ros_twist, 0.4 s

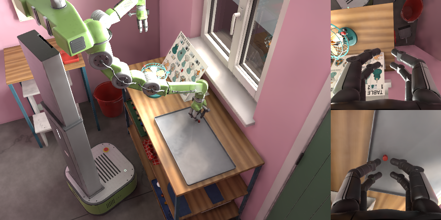R 545 -431 43, 0 0 -100, -100 4 0, 20, tips 18 -18 147, 18 18 147, -18 18 147, -18 -18 147. L 639 206 329, 0 0 -100, 45 89 0, 23, tips 18 19 146, 18 -20 147, -18 -20 146, -18 19 146. Base. Camera -452 -1250 1486, 45 51 -74, 75 -67 0

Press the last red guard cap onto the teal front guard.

right_twist: {linear: {x: 0.002, y: -0.001, z: -0.054}, angular: {x: 0.00, y: -0.01, z: -0.08}}
right_gripper: {position: 0.020}
right_thumb: {thumb_x: 0.000, thumb_y: 0.000, thumb_z: 0.000}
right_index: {index_x: 0.000, index_y: 0.000, index_z: 0.000}
right_middle: {middle_x: 0.000, middle_y: 0.000, middle_z: 0.000}
right_ring: {ring_x: 0.000, ring_y: 0.000, ring_z: 0.000}
left_twist: {linear: {x: 0.000, y: 0.000, z: 0.000}, angular: {x: 0.00, y: 0.00, z: 0.00}}
left_gripper: {position: 0.023}
left_thumb: {thumb_x: 0.000, thumb_y: 0.000, thumb_z: 0.000}
left_index: {index_x: 0.000, index_y: 0.000, index_z: 0.000}
left_middle: {middle_x: 0.000, middle_y: 0.000, middle_z: 0.000}
left_ring: {ring_x: 0.000, ring_y: 0.000, ring_z: 0.000}
cmd_vel: {linear: {x: 0.000, y: 0.000}, angular: {z: 0.000}}
